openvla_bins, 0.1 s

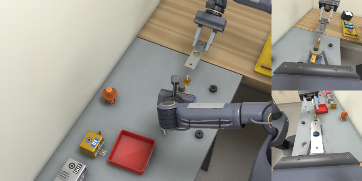R 244 -167 1507, -34 93 13, -88 -37 29, 40. L 153 2 1400, 24 -32 92, 96 20 -18, 46. Camera 1291, -3 -58 -81

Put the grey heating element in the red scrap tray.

128 128 128 128 128 128 0 129 127 134 128 128 128 107
